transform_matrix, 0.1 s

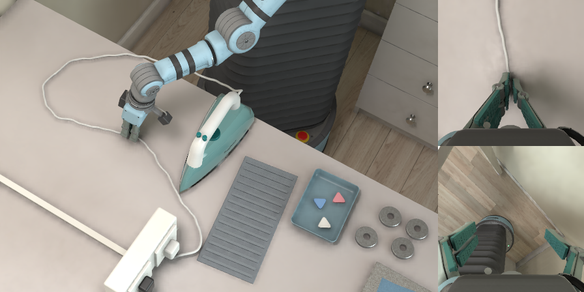R 454 -212 95, 0 0 -100, 0 -100 0, 120. L 522 358 20, 20 -3 -98, -60 -79 -10, 5. Camera 620 1330 1623, -17 -48 -86, -97 24 5
right matrix: 1.000 0.000 0.000 0.454 0.000 -1.000 0.000 -0.212 0.000 0.000 -1.000 0.095; gripper: 0.120
left matrix: 0.772 -0.603 0.201 0.522 -0.611 -0.791 -0.029 0.358 0.177 -0.100 -0.979 0.020; gripper: 0.005

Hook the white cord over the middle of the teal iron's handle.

left matrix: 0.773 -0.607 0.187 0.519 -0.612 -0.790 -0.035 0.357 0.169 -0.088 -0.982 0.017; gripper: 0.000
